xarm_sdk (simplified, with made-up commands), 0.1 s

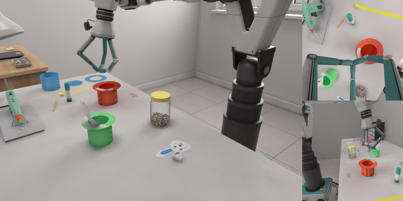R 561 -231 128, 20 0 -98, -98 7 -20, 0, tips 0 -4 167, 4 2 168, -5 4 168. Base. Camera 816 581 413, -46 -78 -42, -86 51 0
arm.set_servo_cartesian([561.1, -230.8, 128.3, -168.3, 0.6, -93.7])
arm.set_gripper_position(0)
arm.move_thumb(0.0, -4.1, 167.2)
arm.move_index(4.1, 2.5, 167.8)
arm.move_middle(-5.2, 3.8, 168.0)
base.move(0.0, 0.0, 0.0)

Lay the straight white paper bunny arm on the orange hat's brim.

arm.set_servo_cartesian([550.5, -282.5, 108.4, -178.0, 0.3, -96.8])
arm.move_thumb(0.0, 2.8, 163.3)
arm.move_index(-6.1, -3.7, 162.1)
arm.move_middle(4.0, -1.7, 162.2)
base.move(0.1, -0.1, 0.0)
